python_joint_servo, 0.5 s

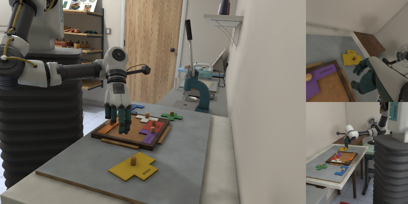R joints -17 42 118 3 -104 103, 289 -487 920, 1 -2 -100, 0 -100 2, 22, tips 15 28 124, 24 65 126, 7 66 125, -10 40 66, -21 39 59. Torso joints 431. Base. Camera 200 -1107 1204, 27 92 -30, 96 -26 8
arm.servo_j([-0.304, 0.741, 2.056, 0.048, -1.811, 1.790])
arm.gripper.move(0.022)
arm.move_thumb(0.015, 0.028, 0.124)
arm.move_index(0.024, 0.065, 0.126)
arm.move_middle(0.007, 0.066, 0.125)
arm.move_ring(-0.010, 0.040, 0.066)
arm.move_little(-0.021, 0.039, 0.059)
torso.move(0.431)
base.move(0.000, 0.000, 0.000)

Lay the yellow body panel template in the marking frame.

arm.servo_j([-0.187, 0.914, 1.725, 0.278, -1.683, 1.883])
arm.move_thumb(0.015, 0.029, 0.124)
arm.move_middle(0.007, 0.065, 0.125)
arm.move_little(-0.021, 0.039, 0.058)
